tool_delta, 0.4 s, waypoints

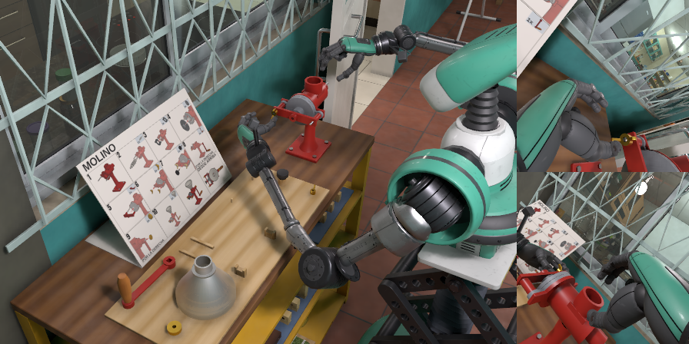R 213 740 1415, -60 80 -3, -79 -60 -5, 50, tips 15 15 124, 24 79 125, 6 80 125, -10 40 66, -21 39 59. L 13 857 1344, 50 0 87, 85 -17 -49, 54, tips 16 -10 125, 23 -80 125, 6 -80 125, -10 -40 66, -22 -39 59. Base. Camera 1024, 0 62 79, 100 0 0

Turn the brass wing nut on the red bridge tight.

R499501500500499500501t500500500i500500501m500500501r500500500l500500500 L514481499502500500493t499492499i500500500m500500500r500500500l500500500 B500500500
